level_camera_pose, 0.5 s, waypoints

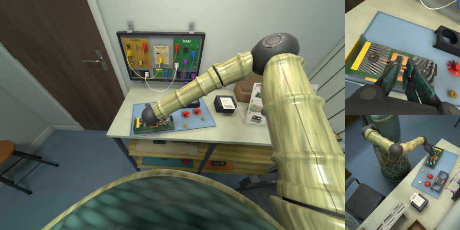R -123 584 501, -9 79 60, 99 0 15, 13. Camera 681, 0 74 67, 100 0 0
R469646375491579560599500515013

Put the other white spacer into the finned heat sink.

R469647375491579560599500515010
